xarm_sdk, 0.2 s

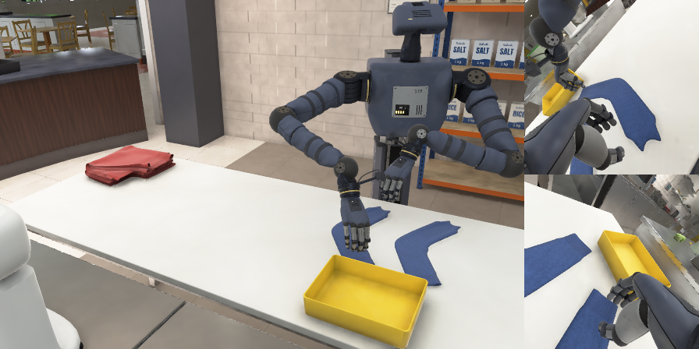R 620 -210 55, 0 0 -100, 97 24 0, 38, tips 15 20 124, 21 73 125, 4 73 125, -12 73 122, -28 76 109. L 349 -79 82, 0 0 -100, -69 72 1, 37, tips 14 -21 125, 21 -73 126, 4 -73 125, -13 -74 121, -27 -75 109. Base. Camera 1762 -345 783, -91 -12 -41, -11 99 -4
right.set_servo_cartesian([619.8, -209.8, 55.4, -179.9, -0.3, 103.6])
right.set_gripper_position(335)
right.move_thumb(15.2, 20.4, 124.2)
right.move_index(20.9, 73.2, 125.3)
right.move_middle(4.2, 73.3, 125.4)
right.move_ring(-12.4, 73.3, 121.5)
right.move_little(-27.9, 75.8, 108.9)
left.set_servo_cartesian([349.4, -79.4, 82.3, 179.7, 0.1, -136.1])
left.set_gripper_position(324)
left.move_thumb(14.5, -21.1, 124.9)
left.move_index(21.1, -72.6, 125.7)
left.move_middle(4.2, -72.7, 125.4)
left.move_ring(-12.9, -73.7, 121.5)
left.move_little(-27.3, -75.4, 109.0)
base.move(0.0, 0.0, 0.0)

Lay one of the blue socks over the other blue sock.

right.set_servo_cartesian([622.0, -210.9, 45.1, -179.9, -0.3, 102.1])
right.set_gripper_position(332)
right.move_thumb(15.3, 20.3, 124.2)
right.move_index(20.8, 72.5, 125.2)
right.move_middle(4.3, 73.3, 124.7)
right.move_little(-27.9, 76.0, 108.9)
left.set_servo_cartesian([343.5, -103.5, 64.2, 180.0, 0.0, -136.1])
left.set_gripper_position(326)
left.move_thumb(14.6, -20.9, 124.9)
left.move_index(21.1, -72.7, 125.7)
left.move_middle(4.2, -72.8, 125.4)
left.move_ring(-12.8, -73.8, 121.4)
left.move_little(-27.1, -75.4, 109.0)
